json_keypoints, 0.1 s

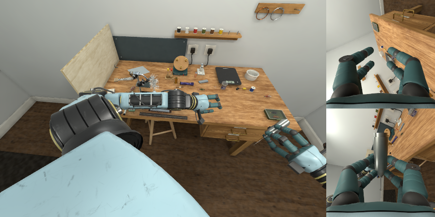R 533 -24 251, 24 96 -13, 30 -20 -93, 21, tips 19 -18 130, 19 19 130, -19 14 130, -19 -14 130. L 520 199 206, 83 -34 -45, -25 49 -84, 29, tips 18 23 132, 19 -23 131, -19 -23 131, -19 23 131. Camera 100 58 659, 39 48 -79, 78 -63 0
{"right": {"points": [504.2, -139.2, 267.2, 527.1, -19.7, 270.3, 539.2, -27.9, 232.4], "thumb": [18.8, -18.0, 129.9], "index": [18.6, 18.7, 130.5], "middle": [-18.6, 14.4, 130.1], "ring": [-18.6, -13.8, 129.9]}, "left": {"points": [420.1, 239.7, 259.2, 513.5, 211.4, 185.1, 525.9, 187.3, 226.3], "thumb": [18.4, 23.0, 131.6], "index": [18.6, -22.6, 130.6], "middle": [-18.6, -22.8, 131.1], "ring": [-18.6, 22.9, 131.1]}}

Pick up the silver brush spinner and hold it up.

{"right": {"points": [479.4, -150.2, 276.6, 538.6, -45.8, 263.9, 550.8, -58.3, 244.6], "thumb": [18.6, 3.9, 119.6], "index": [18.6, -14.7, 111.6], "middle": [-18.6, -16.5, 111.2], "ring": [-18.6, 16.7, 111.0]}, "left": {"points": [412.1, 265.5, 244.0, 499.1, 259.7, 158.0, 516.9, 229.3, 191.9], "index": [18.6, -22.7, 130.6], "middle": [-18.6, -23.1, 131.1], "ring": [-18.6, 23.2, 131.1]}}
